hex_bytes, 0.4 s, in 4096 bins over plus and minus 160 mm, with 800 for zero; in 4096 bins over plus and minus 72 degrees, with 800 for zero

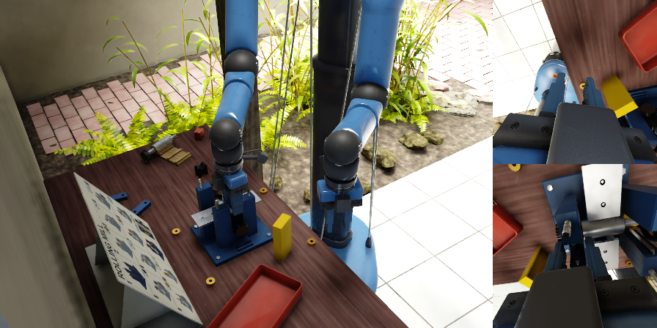R -91 841 954, 0 100 -1, -49 1 87, 31. L 161 815 838, 0 100 0, -100 0 -4, 30. Base. Camera 1778, -4 60 80, 100 7 0

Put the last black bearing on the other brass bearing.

8108CA6208028007F88B6800800800800800800AE8800800800
